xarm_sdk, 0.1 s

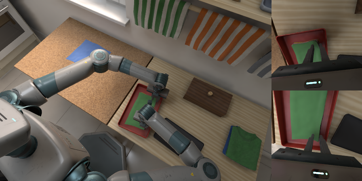R 438 -200 804, 0 0 -100, 25 -97 0, 24. L 629 -151 803, 0 0 -100, 24 -97 0, 24. Base. Camera 236 -300 1779, 33 27 -90, 63 -78 -1
right.set_servo_cartesian([438.0, -199.9, 803.6, -179.8, 0.0, 14.3])
right.set_gripper_position(161)
left.set_servo_cartesian([628.8, -150.7, 803.5, -180.0, 0.0, 13.9])
left.set_gripper_position(163)
base.move(0.0, 0.0, 0.0)

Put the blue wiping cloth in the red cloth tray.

right.set_servo_cartesian([439.9, -195.8, 849.5, -179.9, 0.0, 14.3])
left.set_servo_cartesian([630.8, -148.2, 847.3, -180.1, 0.0, 13.9])
base.move(0.1, 0.0, 0.0)
